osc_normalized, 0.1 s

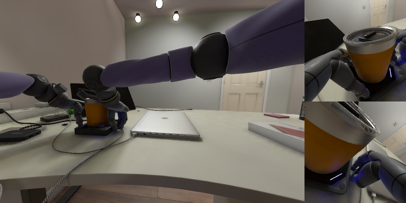R 689 -46 759, 2 4 -100, 73 -69 -1, 6, tips 16 30 105, 26 51 106, 7 51 106. L 762 58 775, -20 -42 -89, -84 53 -6, 78, tips 17 7 105, 26 -86 106, 7 -86 106. Camera 279 -33 905, 92 -36 -12, -36 -93 0

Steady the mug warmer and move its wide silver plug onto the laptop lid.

[-0.006, -0.017, 0.002, 0.001, -0.001, -0.006, 1.00, 0.000, 0.000, 0.000, 0.000, 0.000, 0.000, 0.000, 0.000, 0.000, 0.002, 0.007, 0.001, 0.000, 0.000, 0.000, -0.93, 0.000, 0.000, 0.000, 0.000, 0.000, 0.000, 0.000, 0.000, 0.000]
